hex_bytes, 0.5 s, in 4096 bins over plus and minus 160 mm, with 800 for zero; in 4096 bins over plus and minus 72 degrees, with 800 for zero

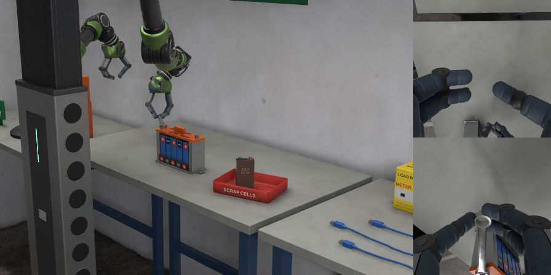R -183 573 2333, -4 98 -20, 96 9 26, 7, tips 0 -14 145, 12 8 144, -12 12 144. L -369 457 2485, 0 100 0, 80 0 60, 22, tips 0 20 130, 12 -19 131, -12 -19 131. Base. Camera 708, 0 27 96, 100 0 0

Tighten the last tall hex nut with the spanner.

7C480D814800800800FFF8007F28118007F28038007F27F8806801802800800800D38800800800800800800800800800800800800
